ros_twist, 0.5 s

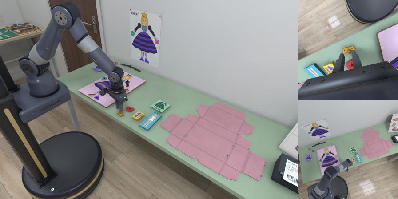R 270 -405 52, 0 -1 -100, 15 99 -1, 24. Base. Camera -288 -1034 763, 63 47 -61, 61 -79 2

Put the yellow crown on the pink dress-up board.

twist: {linear: {x: 0.003, y: -0.001, z: -0.048}, angular: {x: 0.02, y: 0.00, z: 0.00}}
gripper: {position: 0.024}
cmd_vel: {linear: {x: 0.000, y: 0.000}, angular: {z: 0.000}}
